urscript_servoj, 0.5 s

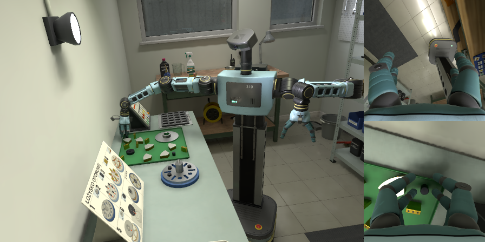R joints 71 95 -101 47 -66 59 -99, 256 -789 39, 14 -14 -98, -70 -71 0, 32, tips 19 -24 131, 19 24 131, -19 24 131, -19 -24 131. L joints 140 86 -125 135 -77 98 -41, 331 299 208, 0 0 -100, 0 -100 0, 112, tips 19 66 131, 19 -66 131, -19 -66 131, -19 66 131. Torso joints 728. Base. Camera 1500 289 783, -82 -41 -40, -41 91 -8
servoj([1.2476, 1.6632, -1.7691, 0.8148, -1.1442, 1.0274, -1.7312]) # right
rq_move(182) # right
set_thumb([0.019, -0.024, 0.131]) # right
set_index([0.019, 0.024, 0.131]) # right
set_middle([-0.019, 0.024, 0.131]) # right
set_ring([-0.019, -0.024, 0.131]) # right
servoj([2.4414, 1.4948, -2.1801, 2.3491, -1.3450, 1.7141, -0.7200]) # left
rq_move(0) # left
set_thumb([0.019, 0.066, 0.131]) # left
set_index([0.019, -0.066, 0.131]) # left
set_middle([-0.019, -0.066, 0.131]) # left
set_ring([-0.019, 0.066, 0.131]) # left
set_torso([0.728])
set_base([0.000, 0.000, 0.0000])

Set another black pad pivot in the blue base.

servoj([1.2334, 1.6438, -1.7949, 0.7927, -1.1053, 1.0059, -1.7477]) # right
rq_move(185) # right
set_thumb([0.019, -0.021, 0.131]) # right
set_index([0.019, 0.021, 0.131]) # right
set_middle([-0.019, 0.020, 0.131]) # right
set_ring([-0.019, -0.021, 0.131]) # right
